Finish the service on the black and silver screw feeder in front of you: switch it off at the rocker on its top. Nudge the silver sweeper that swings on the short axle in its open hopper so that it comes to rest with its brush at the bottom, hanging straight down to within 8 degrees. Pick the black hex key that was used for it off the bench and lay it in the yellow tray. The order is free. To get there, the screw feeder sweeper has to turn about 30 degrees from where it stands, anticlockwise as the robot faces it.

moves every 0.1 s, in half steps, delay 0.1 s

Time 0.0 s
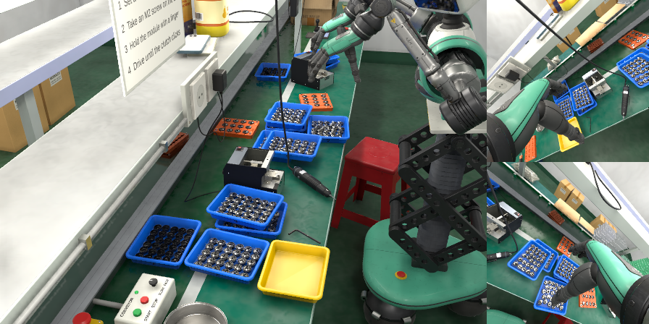C532 R573644658500600500403500525096t515488623i521606624m504606625r487607622l472604602e623609733 L559628558500600500597501475096t515512623i521394624m504394625r487393622l472396602e635639525

hold
L500510500502502504500
L497528501507502508500
L491556499513506514500
L486582501517508522500
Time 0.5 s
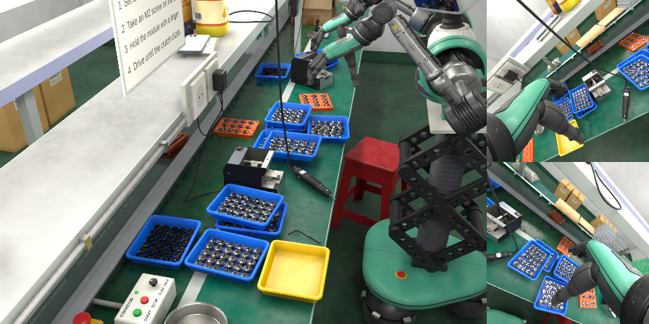C532 R573645658500600500403500525096t515488623i521606624m504606625r487607622l472604602e623609733 L559632559495600503596505473096t515512623i521394624m504394625r487393622l472396602e637642525

L479598504522510526500
L473602510524510530500
L468602516524512530500e571558509
L463600520524512530500e556546512
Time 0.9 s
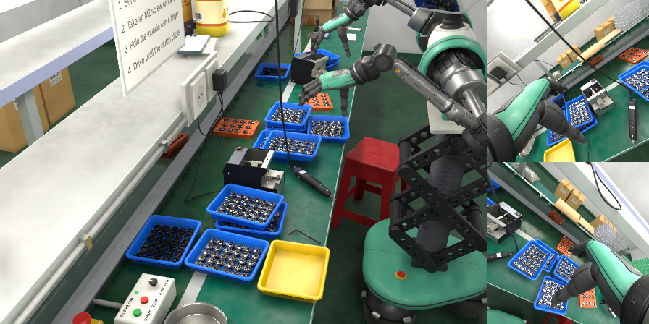C532 R573644658500600500403500525096t515488623i521606624m504606625r487607622l472604602e623609733 L553652560477596519591528469096t515512623i521394624m504394625r487393622l472396602e652655524

L454598527523510532500e537540512
L448592534521510531500
R500498500 L439584541520512530500
L432576546518510529500
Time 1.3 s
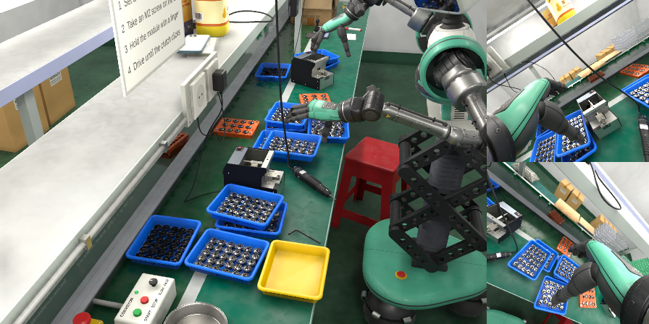C532 R573644658499600500403500525096t515488623i521606624m504606625r487607622l472604602e623609733 L542671567460584535579551467096t515512623i521394624m504394625r487393622l472396602e659663526

L426564552516510528500
L422554554514510524500
L417544558512508523500
L415534562509508521500
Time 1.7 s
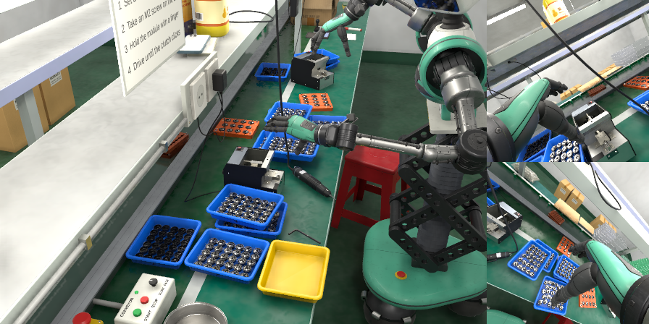C532 R573644658499600500403499525096t515488623i521606624m504606625r487607622l472604602e623609733 L528682577450573547567567468096t515512623i521394624m504394625r487393622l472396602e648672530

L414524568507508520500
L413514570506508517500e409554572
L415506571505508515500e410538575
L416500569504506514500e413526579
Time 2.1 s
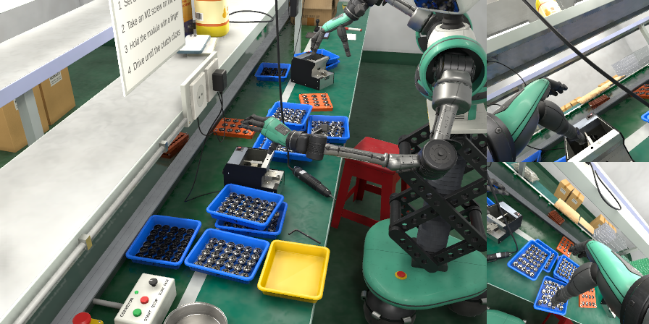C532 R573644658499600500403499525096t515488623i521606624m504606625r487607622l472604602e623609733 L509688591444562555555577469096t515512623i521394624m504394625r487393622l472396602e629685542

L431498559503504511500
L450496542500504507500
L473496523500502504500
L488496509
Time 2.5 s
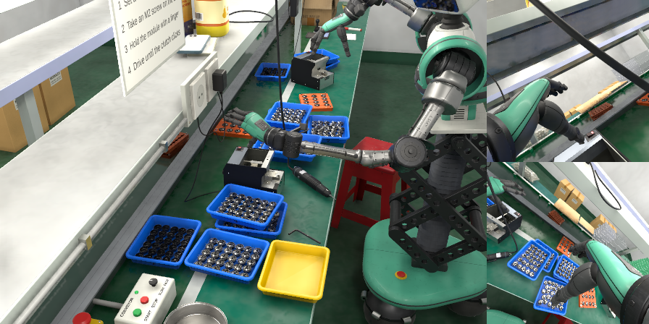C532 R573644658500600500403500525096t515488623i521606624m504606625r487607622l472604602e623609733 L493688605443557559547582468096t515512623i521394624m504394625r487393622l472396602e614688556

hold
hold
hold
L486498513
L474500524
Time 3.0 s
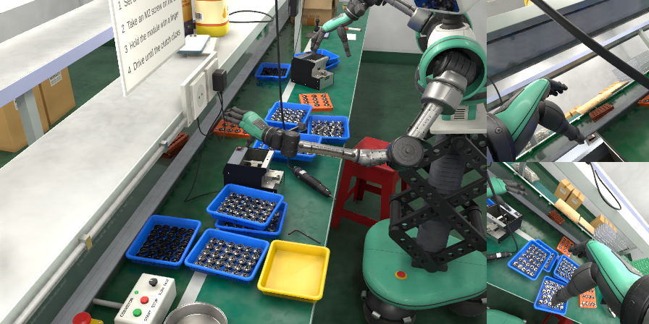C532 R573644658500600500403500525096t515488623i521606624m504606625r487607622l472604602e623609733 L493688605442556559547582468096t515512623i521394624m504394625r487393622l472396602e612688558

L469506529
L473512523
L482514515
L493518505
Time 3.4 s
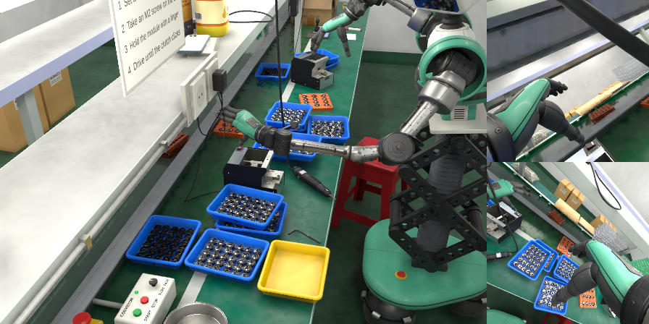C532 R573644658500600500403500525096t515488623i521606624m504606625r487607622l472604602e623609733 L487689610442556559547582468096t515512623i521394624m504394625r487393622l472396602e607688564

L499518502
L500516500
L500510500
L501504498
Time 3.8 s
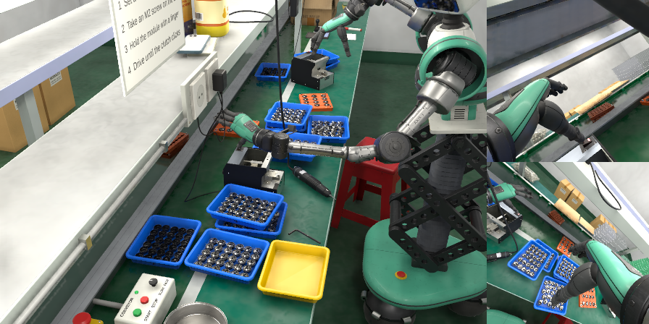C532 R573644658500600500403500525096t515488623i521606624m504606625r487607622l472604602e623609733 L486692611442556559547582468096t515512623i521394624m504394625r487393622l472396602e606688567

L501488494499500495500
L506476482496500486500
L515480451493500477500e507458437
L526500423491500472500e515452427
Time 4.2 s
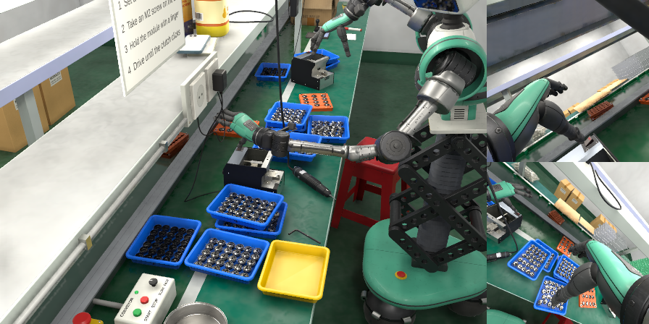C532 R573645658500600500403500525096t515488623i521606624m504606625r487607622l472604602e623609733 L486691610445560558551579467096t515512623i521394624m504394625r487393622l472396602e606686564

L529520415489500471500e516460440
L526538432492502474500e512476463
L514558464496502484500e505500491
L507570492e502518513
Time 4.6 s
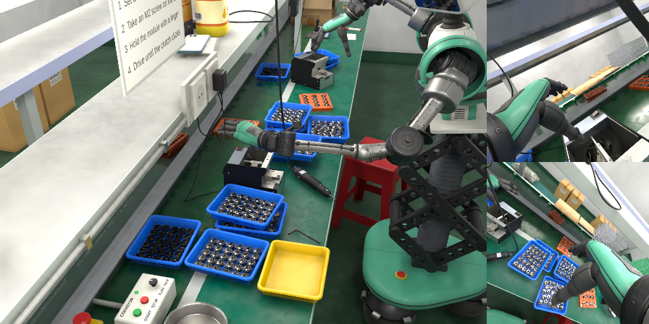C532 R573644658500600500403500525096t515488623i521606624m504606625r487607622l472604602e623609733 L492695594458573554565565462096t515512623i521394624m504394625r487393622l472396602e609678552

L504560509
L503538511
L504520514
L504510514
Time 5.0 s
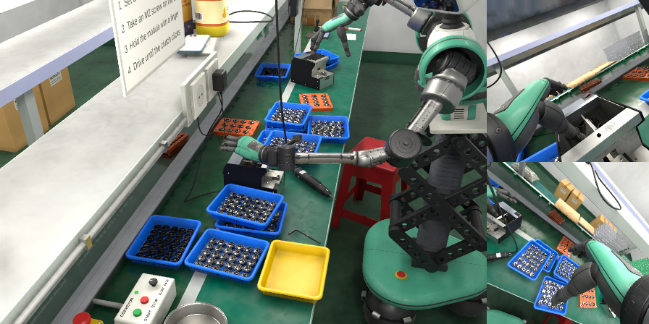C532 R572644658500600500403500525096t515488623i521606624m504606625r487607622l472604602e623609733 L493706594461574554567563461096t515512623i521394624m504394625r487393622l472396602e609682554

L504504514
L505502515
hold
hold
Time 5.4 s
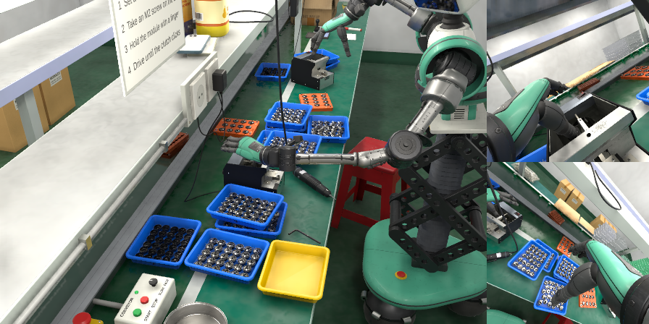C532 R573644658500600500403500525096t515488623i521606624m504606625r487607622l472604602e623609733 L494709597461574554567563461096t515512623i521394624m504394625r487393622l472396602e610683555

L498490492
L496482484
L498468483
L505456484
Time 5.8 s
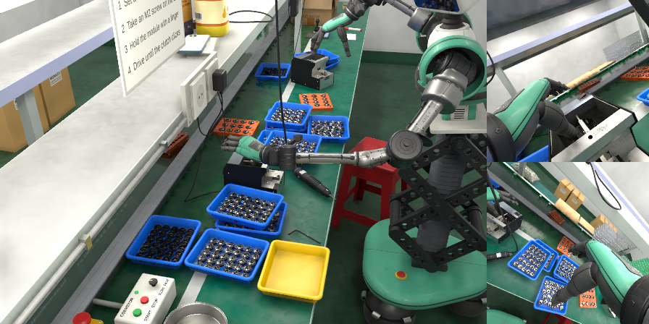C532 R573644658500600500403500525096t515488623i521606624m504606625r487607622l472604602e623609733 L494707596461574554567563461096t515512623i521394624m504394625r487393622l472396602e610683554

L508440486
L513434486
L511444490
L507462495
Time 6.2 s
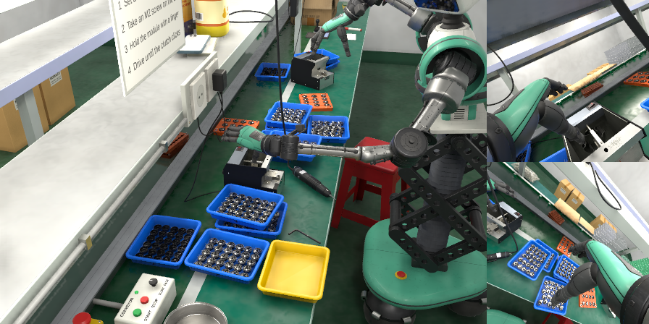C532 R573644658500600500403500525096t515488623i521606624m504606625r487607622l472604602e623609733 L495696593461575554567563461096t515512623i521394624m504394625r487393622l472396602e612678549

L503480499
L500492500
hold
hold
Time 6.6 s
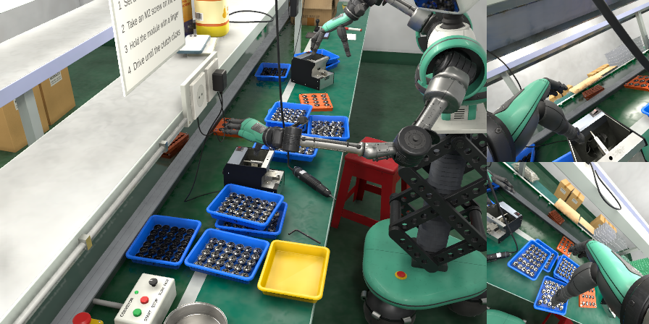C532 R573644658500600500403500525096t515488623i521606624m504606625r487607622l472604602e623609733 L496690592461575554567563461096t515512623i521394624m504394625r487393622l472396602e612676547

hold
Li499500500m500507500r500502500
Li497500500m500533494r500520501l501508504
Li495500500m501556473r501552487l503537506
Li495500500m502552457r502563457l507561486
